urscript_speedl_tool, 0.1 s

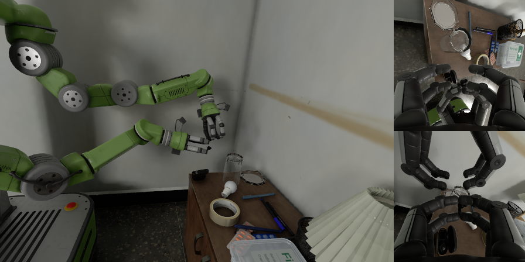R 69 301 691, 97 22 12, 21 -41 -89, 0, tips 18 -8 130, 18 5 130, -18 8 131, -18 -8 131. L 100 276 716, 29 86 -42, 13 -47 -88, 29, tips 18 22 131, 18 -22 131, -18 -22 131, -18 22 131. Camera 445, 3 32 95, 100 -8 0

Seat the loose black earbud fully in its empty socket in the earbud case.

speedl(in_tool([0.011, -0.021, -0.014, -0.02, 0.03, -0.06]), a=5) # right
rq_move(255) # right
set_thumb([0.000, 0.000, 0.000]) # right
set_index([0.000, 0.000, 0.000]) # right
set_middle([0.000, 0.000, 0.000]) # right
set_ring([0.000, 0.000, 0.000]) # right
speedl(in_tool([-0.001, 0.004, 0.014, 0.00, 0.00, 0.00]), a=5) # left
rq_move(197) # left
set_thumb([0.000, 0.000, 0.000]) # left
set_index([0.000, 0.000, 0.000]) # left
set_middle([0.000, 0.000, 0.000]) # left
set_ring([0.000, 0.000, 0.000]) # left
